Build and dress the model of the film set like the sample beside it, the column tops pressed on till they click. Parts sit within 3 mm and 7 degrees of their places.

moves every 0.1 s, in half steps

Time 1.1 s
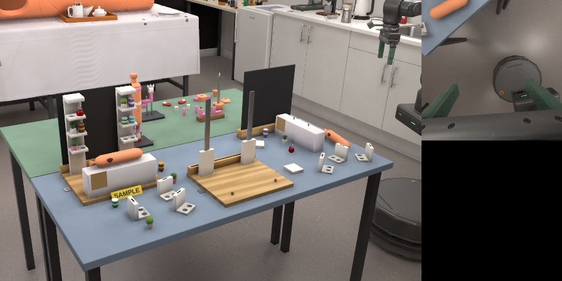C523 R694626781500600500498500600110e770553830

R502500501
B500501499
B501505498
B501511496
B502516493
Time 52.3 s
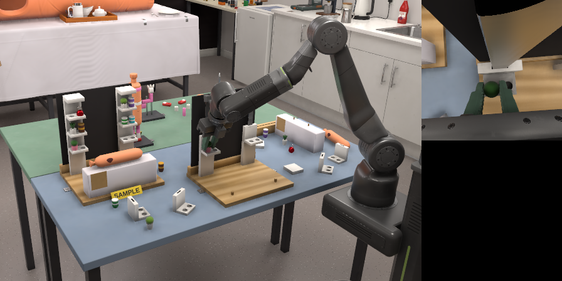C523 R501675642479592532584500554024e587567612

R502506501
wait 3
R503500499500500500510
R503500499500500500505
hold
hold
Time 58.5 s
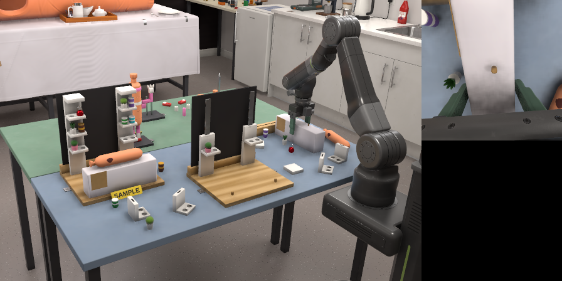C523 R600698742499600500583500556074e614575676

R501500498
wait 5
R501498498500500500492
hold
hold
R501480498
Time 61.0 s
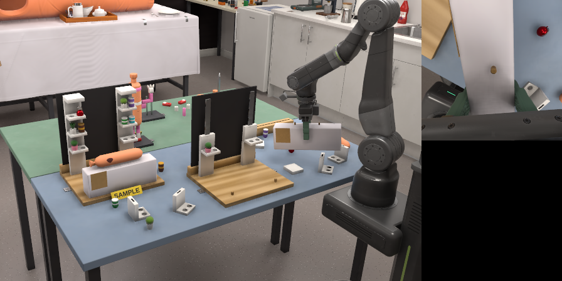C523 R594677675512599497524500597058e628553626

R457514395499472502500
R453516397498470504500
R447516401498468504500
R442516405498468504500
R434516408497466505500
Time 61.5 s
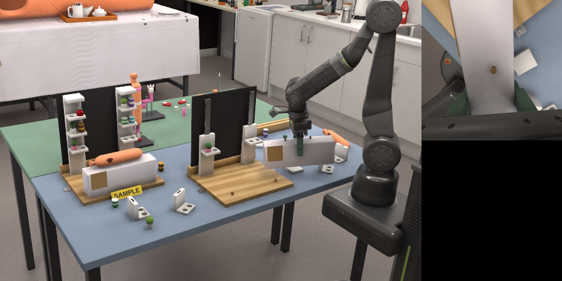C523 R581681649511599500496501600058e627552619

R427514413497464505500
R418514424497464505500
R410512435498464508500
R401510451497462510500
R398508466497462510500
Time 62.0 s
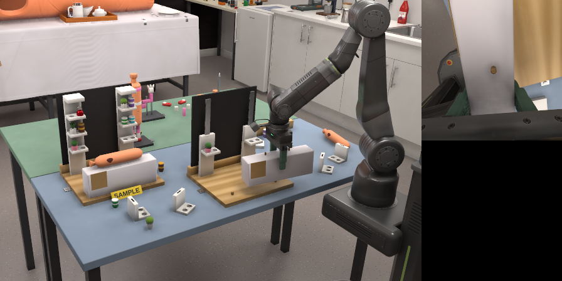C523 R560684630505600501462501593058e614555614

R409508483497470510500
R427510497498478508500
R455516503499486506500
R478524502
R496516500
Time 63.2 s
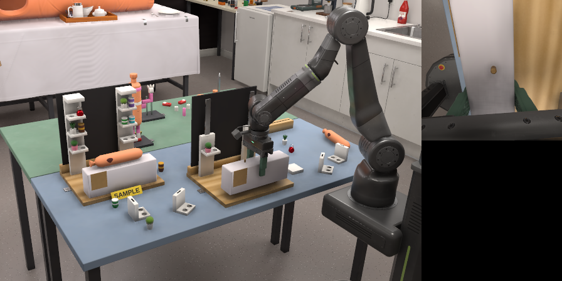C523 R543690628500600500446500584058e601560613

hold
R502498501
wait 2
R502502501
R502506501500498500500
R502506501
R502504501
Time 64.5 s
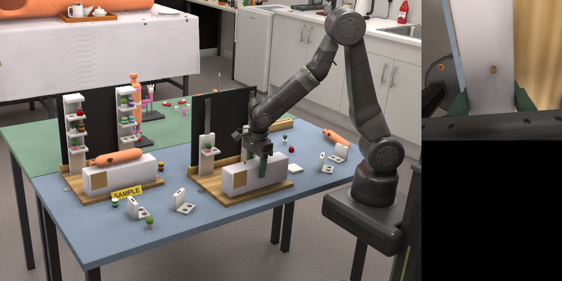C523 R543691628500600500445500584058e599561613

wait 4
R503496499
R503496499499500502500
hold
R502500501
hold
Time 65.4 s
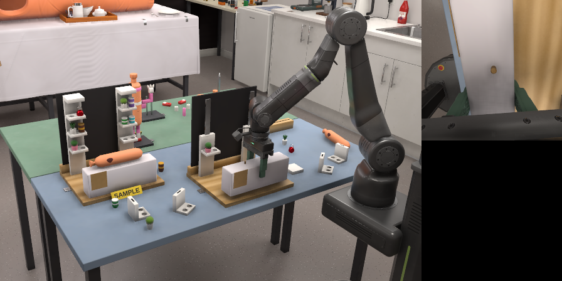C523 R543691628499600500445500584058e600560613

R500502500
R502504501
R502506501
R502506501
R502506501
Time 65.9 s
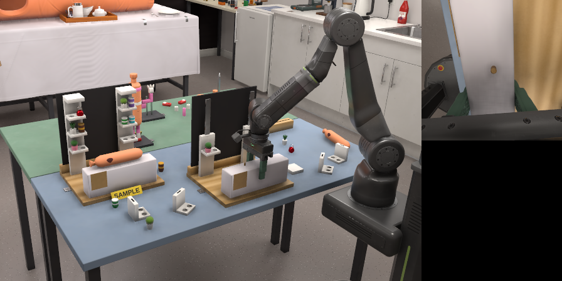C523 R543693628499600500445500584058e598561613

R502508501
R502508501
hold
hold
R503500499500500500510
hold
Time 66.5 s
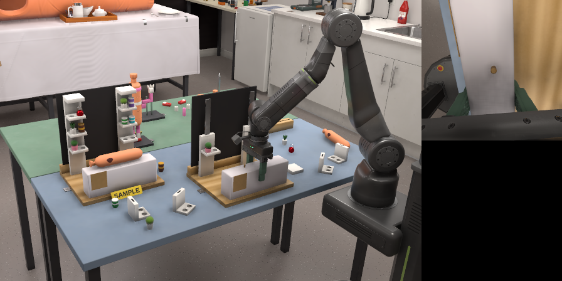C523 R543695628500600500445500584058e597562613

hold
hold
R502494501
R502476501
R502456501
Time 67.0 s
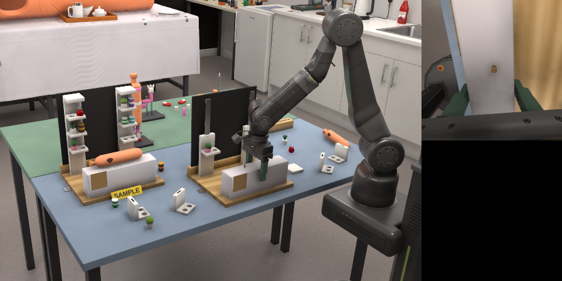C523 R543693627500600500445500584068e598561613

R502438501
R506432506499502502500
R517442518500508500500
R533460536500516500500
R551482557498526499500
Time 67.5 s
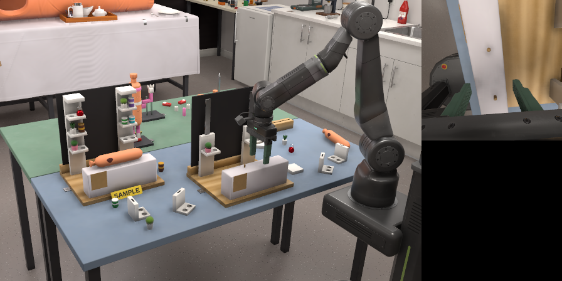C523 R547678631499600499451500587068e612556615

R568498573498534499500
R574506581498538499500
R575506584500538500500
R575508584501538498500
R576508582499538497486
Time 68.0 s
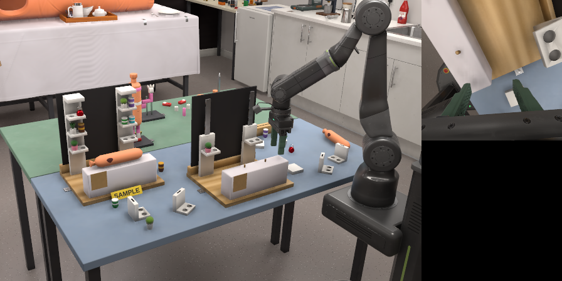C523 R563679650499600498478502598068e621554621

R576510582498538499500
R575512584500538500500
R573512583500538500500
R573512583498538499500
R575514584499538497500
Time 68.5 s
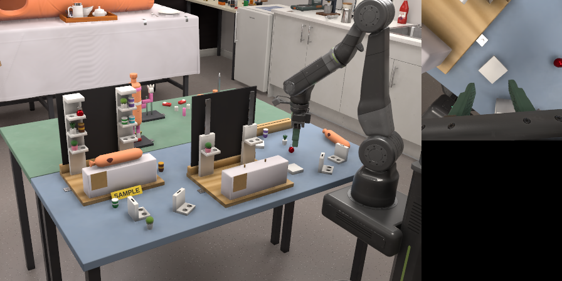C523 R585682675498600496517504598054e624554629

R575516584501538498500
R573516583500538500500
R573516583500538500500
R573518583500538500500
R573518583500538500500
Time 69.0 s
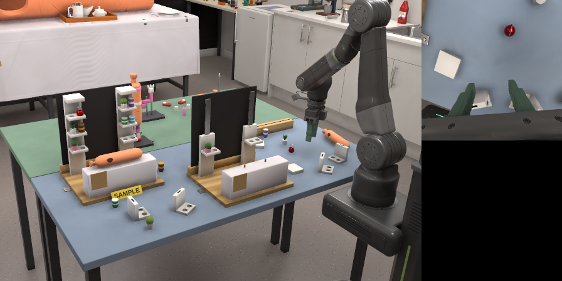C523 R605686697496600496550506586054e625557643

R573520583498538499500
R573520583498538499500
R573522583500538500500
R572522582501538498500
R572522582500538500500
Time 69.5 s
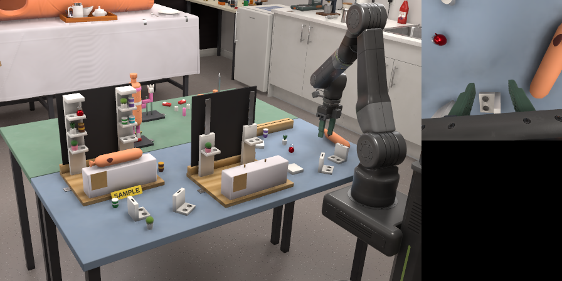C523 R624692719495600496577507563054e629563661

R572522582500538500500
R569522578500536500500
R562520570500532500500
R548516551500524500500
R530510532502516501500
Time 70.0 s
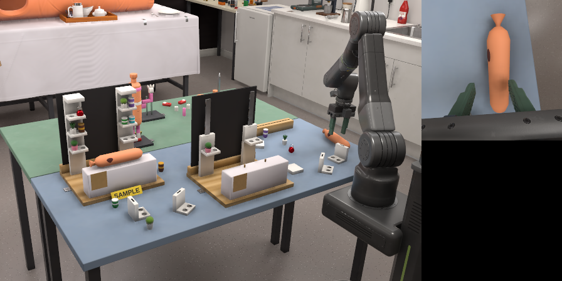C523 R641698738492600496593508537054e636572677

R513504514503508499500
hold
hold
hold
hold
R497496496
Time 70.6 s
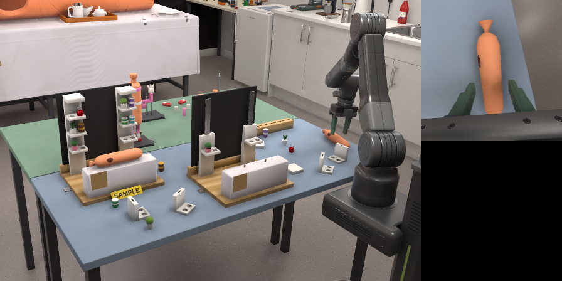C523 R643698740493600497594508534054e637572679

hold
hold
hold
R499508497
R497518496
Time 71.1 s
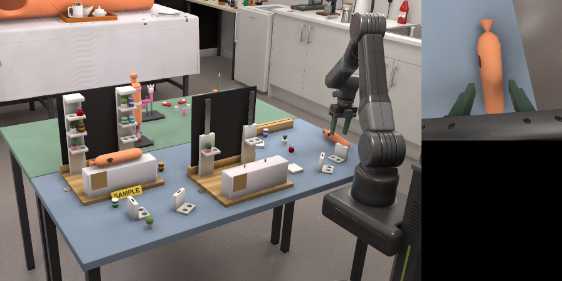C523 R642700740493600497594508534054e637573679

R497530496
R497536496
R497532496
R497522496
R499512497
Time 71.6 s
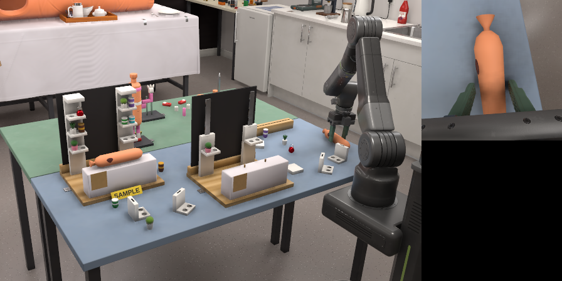C523 R642707740493600497594508534054e636576684

hold
hold
R499498497500500500481
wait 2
R501498498
hold
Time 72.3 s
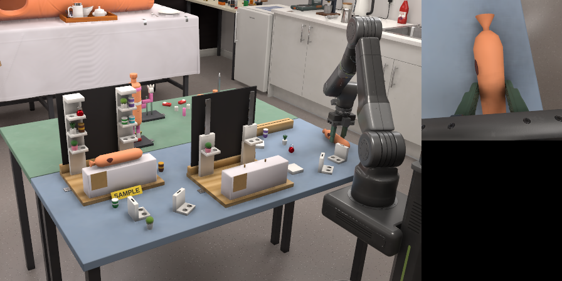C523 R642708740493600497594508534039e636577684

hold
hold
R499498497500500500495
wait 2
R499480497
R498460495
R488440484500494500500
R475430471501488498500
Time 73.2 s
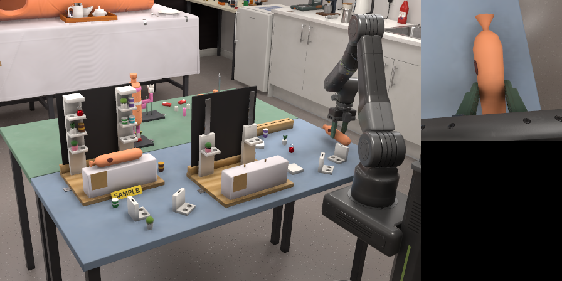C523 R641701739493600497593508535039e636573679

R459428453501478498500
R447434438501472498500
R439444428501468498500
R433452423501466498500
R431460422501464498500
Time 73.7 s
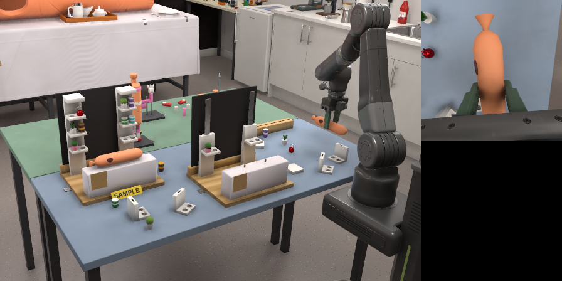C523 R627684723496600497581505558039e631561658

R429466421501464498500
R427472420501462498500
R428474418503462499500
R428478418503462499500
R428482418503462499500
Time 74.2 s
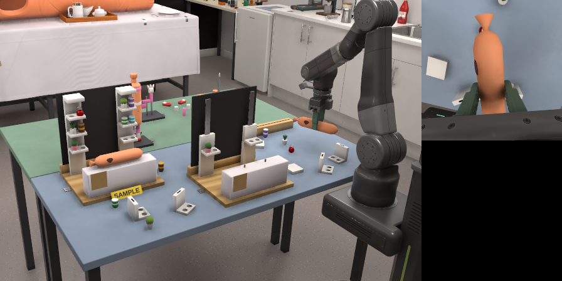C523 R608677701499600498557502582039e629555638

R427486420503462499500
R426486419503464499500
R426488419500464500500
R426490419500462500500
R425492421502462501500
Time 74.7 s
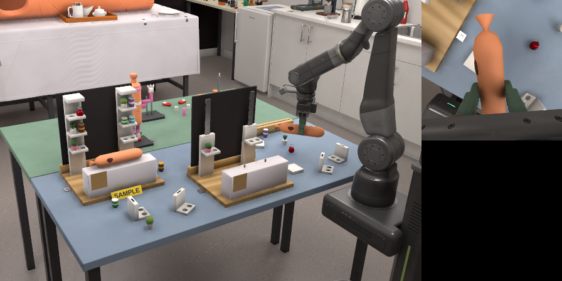C523 R588674679501600501525499597039e630553625

R426494419502462501500
R426496419502462501500
R425496421502462501500
R423496420502462501500
R423498420502462501500
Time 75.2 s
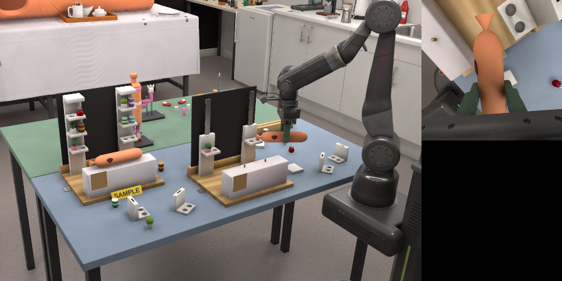C523 R569672657500600504489496599039e628552620

R423500420503462504500
R423500420503462504500
R426498419501462503500
R428500423502464501500
R438502437502470501500
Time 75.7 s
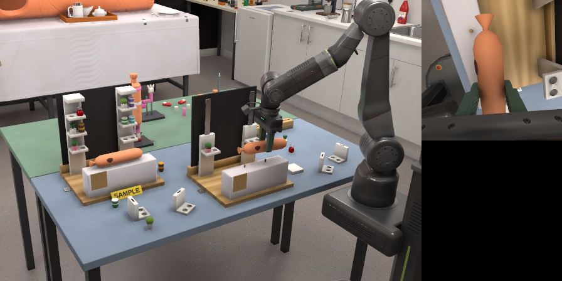C523 R551672638498600506459493591039e619554615

R455506453501478503500
R473516474499488502500
R488522489499494502500
R495516497
R500506500
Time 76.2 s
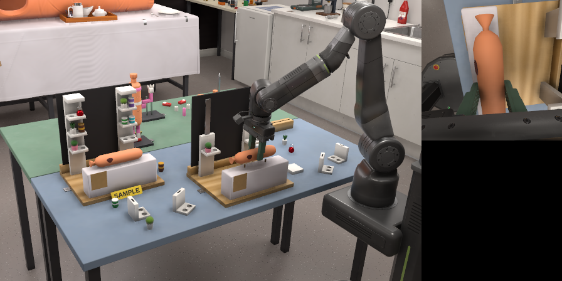C523 R542676629496600507446492584039e612556613

hold
hold
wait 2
R504498502
R504498505
hold
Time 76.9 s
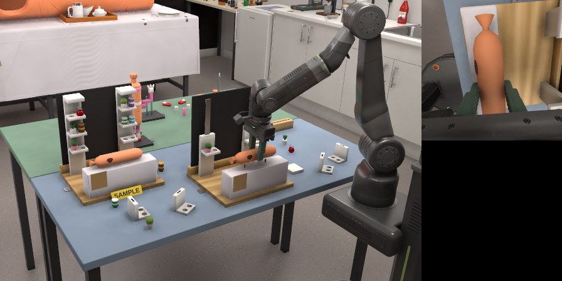C523 R542676629496600506446492584039e612556613

R502500501
hold
hold
R503500499
R503504499
R503506499
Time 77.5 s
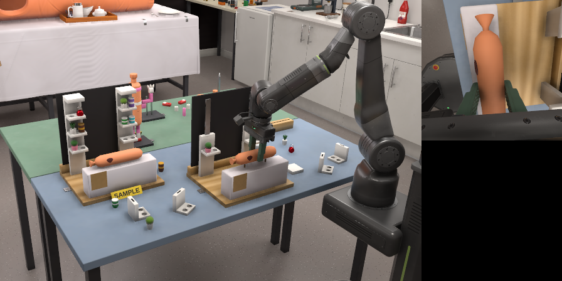C523 R542677629496600507446492584039e612556613

R503506499
R502506501
R502506501
R502506501
R502508501
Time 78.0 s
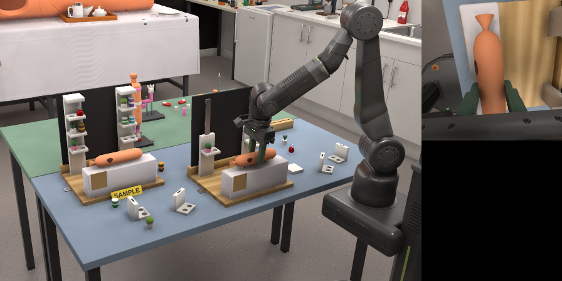C523 R542679629496600507446492584039e610556613

R502508501500498500500
R502506501
R502504501500498500500
R502504501500496500500
hold
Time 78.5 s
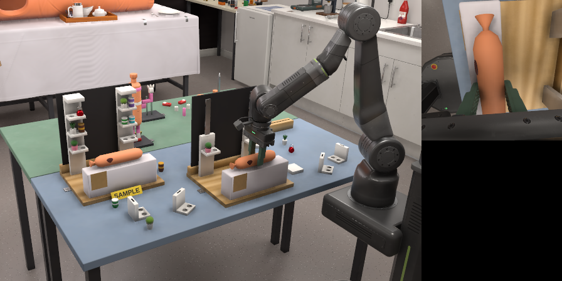C523 R542681629496600507444492582039e609557613

R503500499
hold
hold
R503500499500498500510
hold
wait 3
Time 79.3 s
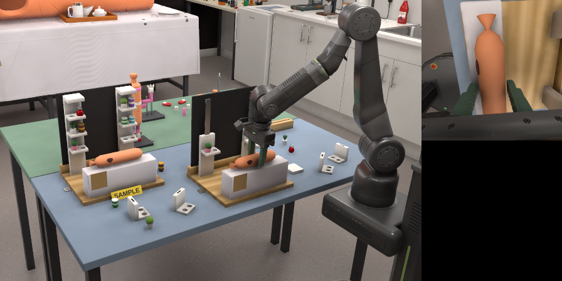C523 R543681629496600507443492582049e609557613

hold
R502490501
R502474501
R504456505497502501500
R508444511496504503500
R521448525497510505500
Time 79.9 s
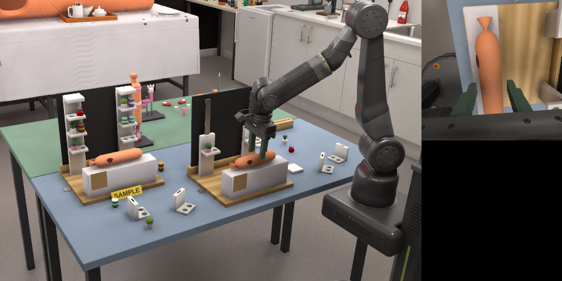C523 R543673630495600505444493583049e616555614

R542466545493518510500
R559482564490524515500
R568492571489528517500
R575498568491530518523
R579504565492532519500
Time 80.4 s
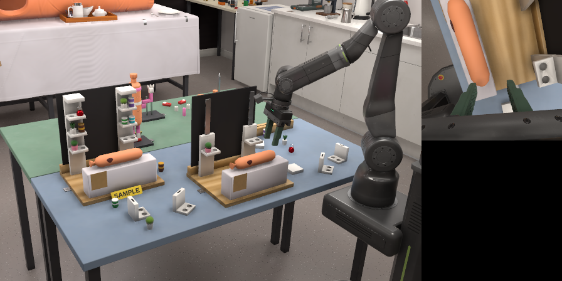C523 R558668645482598499465495594049e634552617

R582508563492532519500
R584514559494532520500
R587522554496530520500
R590526548496530520500
R590530544496530520500
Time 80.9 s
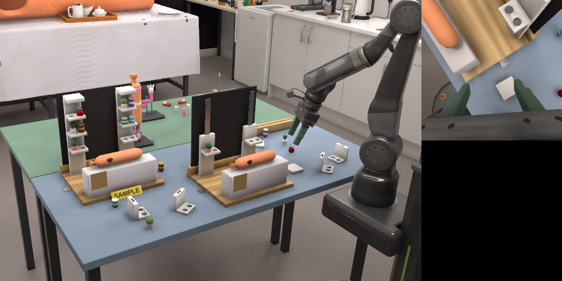C523 R581673661463593501494497600072e646551613

R590536539498530520500
R587540536499528518500
R583540531500524516500
R579540527501522514500
R576540523501522514500
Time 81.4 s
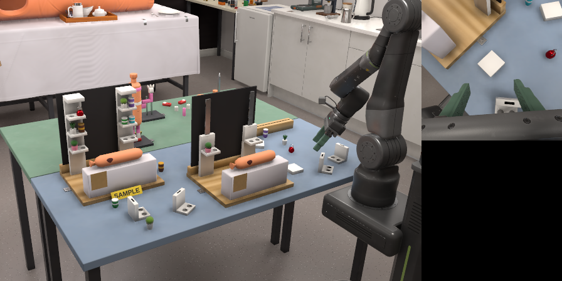C523 R602682669450586509517499599072e642551617

R575540520503522515500
R564536516503518511500
R547528510503512506500
R525514504503506504500
R509504500
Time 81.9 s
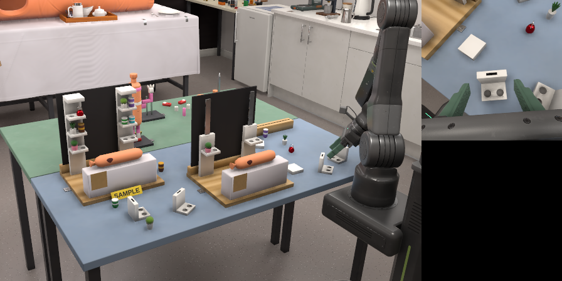C523 R618691673443580520533500594072e644553636

hold
hold
hold
R500500500
R497506501
R492516502
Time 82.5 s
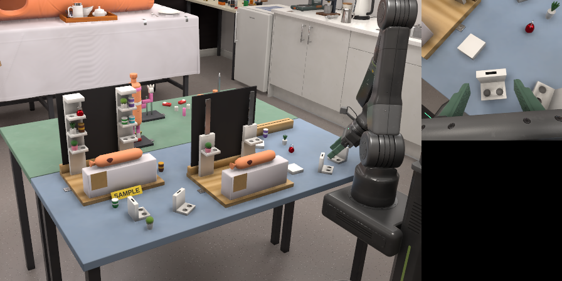C523 R618691673443580520533500594072e644554637

R486528506
R480540507
R478548506498498499500
R480548507
R481542506500500500500
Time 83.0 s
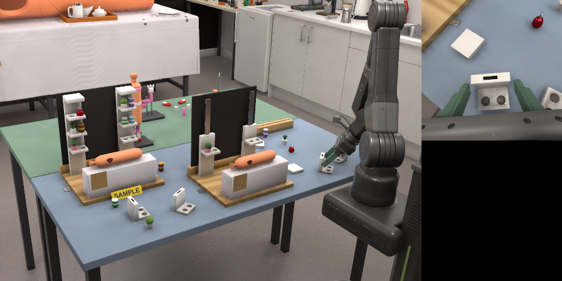C523 R613702675443580519532501595072e643560659

R484534505
R489526503
hold
R498502499
hold
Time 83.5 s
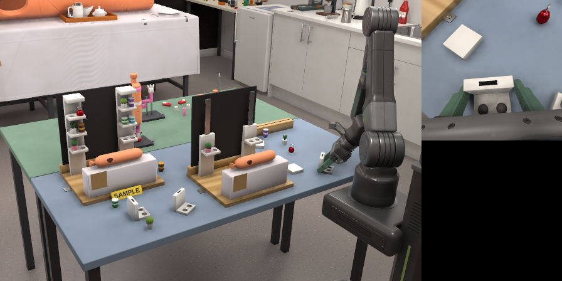C523 R611707676443580519532500595072e643566669

R499500497500500500479
hold
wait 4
R500500500500500500492
hold
hold
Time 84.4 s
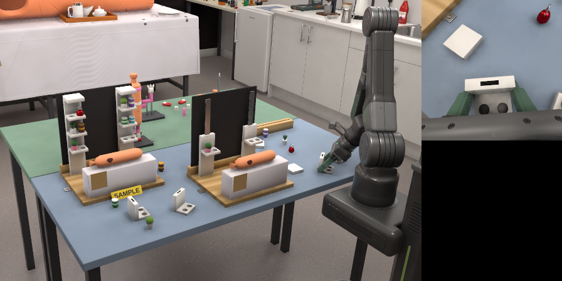C523 R611708676443580519532500595057e643566670

hold
hold
R499500497
R497500496
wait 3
R498484499
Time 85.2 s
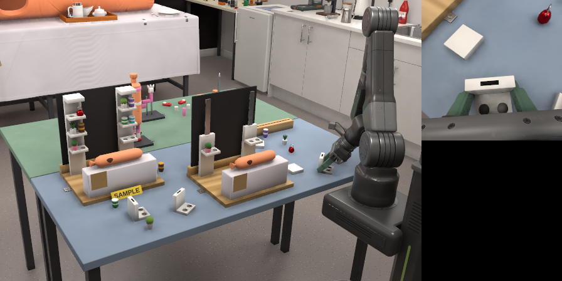C523 R610708676443580519532500595057e643566670

R496464498
R486446497499504497500
R474438497498508495500
R463444496498510492500
R459452496499514490500
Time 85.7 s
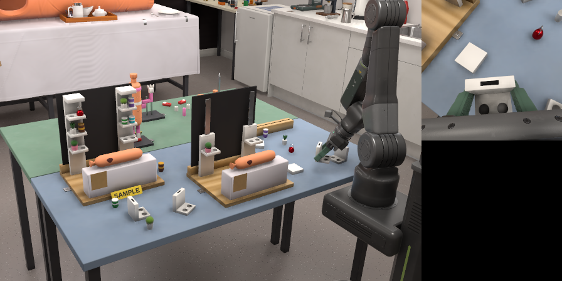C523 R606695675447582521537500593057e637555641

R456458497498516492500
R458460498497514494500
R462464500497512494500
R464466499497512494500
R465466497498512495500
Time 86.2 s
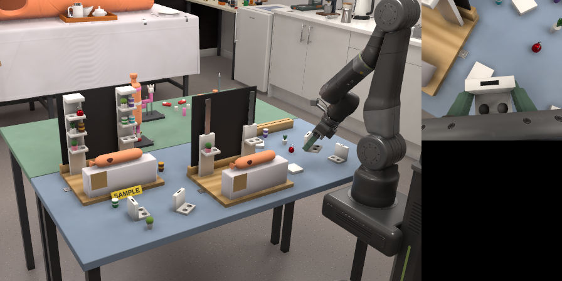C523 R595685675456587524547499588057e639551620

R462464498497512496500
R459460501497514496500
R456458501497514496500
R453454499497514496500
R444444499497518496500
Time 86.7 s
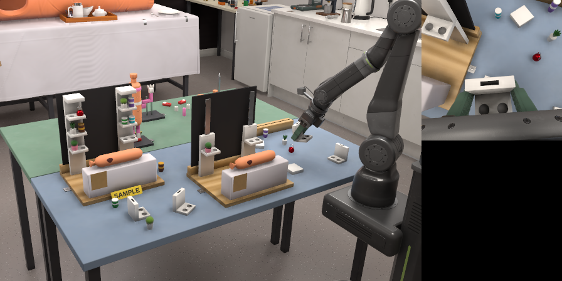C523 R583674674463589527557499582057e645551614

R432432500497520496500
R428424500499522497500
R427424501498522499500
R426422503499520502500
R427422504503518504500
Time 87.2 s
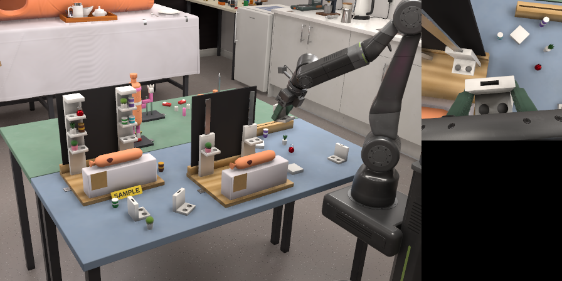C523 R564654674470590532571498570057e646551614

R427420504505518507500
R428420507507518508500
R431418510510516510500
R435420511514514512500
R447434510514512512500
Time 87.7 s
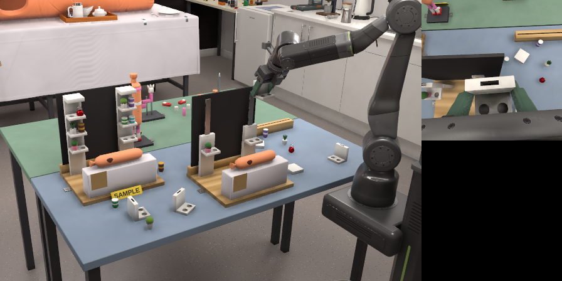C523 R545632676470585544582499558057e642551615

R459454508512508511500
R477484506508504507500
R490510501
R497514501502500501500
hold
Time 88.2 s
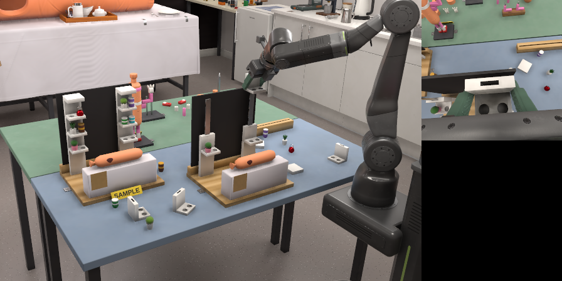C523 R539629677468580551584500554057e638551616

hold
hold
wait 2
R503498504
hold
hold
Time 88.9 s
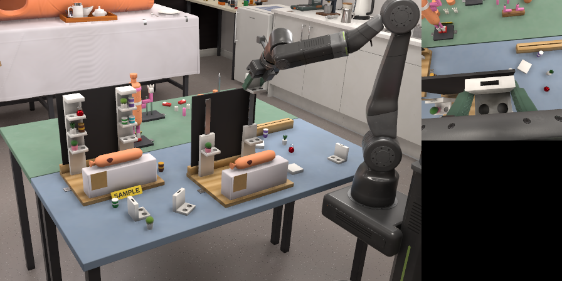C523 R539628677467580551584500554057e639551616

hold
R503502499
R504504500498500499500
R503506499
R503506499
R503506499
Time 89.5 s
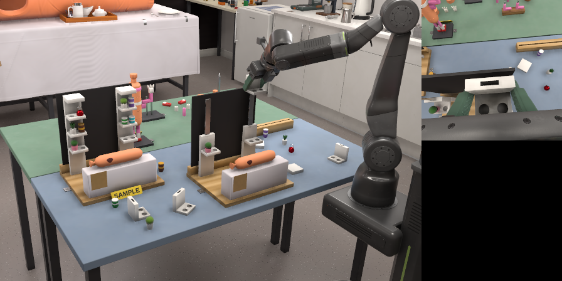C523 R540630677468580550584500554057e638551616

R502506501
R500508500
R502508501
R502506501
hold
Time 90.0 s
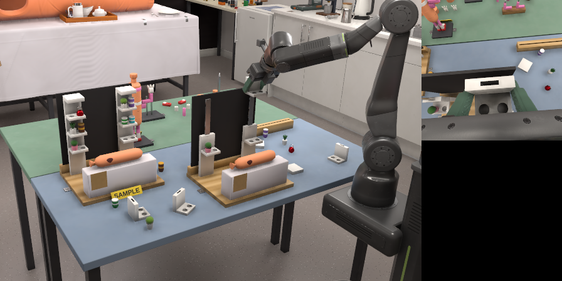C523 R540631677468580550584500554057e638551616

hold
hold
R502516501
R502536501
R502556501
R502572501
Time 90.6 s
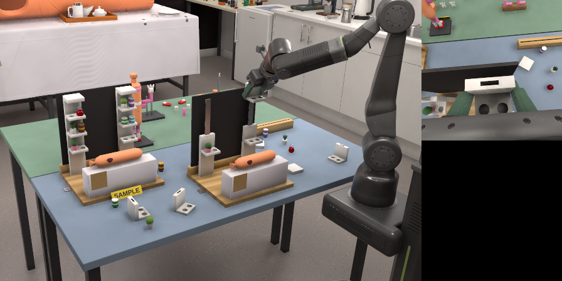C523 R540639677468580550584500554057e635552617

R502582501
R502582501
R503576499
R503568499
R502548501
